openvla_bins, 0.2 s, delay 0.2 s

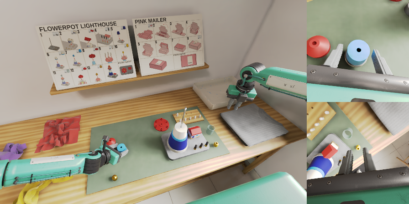R 417 26 712, 0 72 69, 96 18 -19, 23. L -185 265 766, 38 4 93, 86 35 -36, 66. Base. Head -15 44. Camera 1553, 0 -72 -69

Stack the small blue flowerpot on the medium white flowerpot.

128 128 128 128 128 128 53 128 128 128 128 128 128 153 128 128 128 128 128
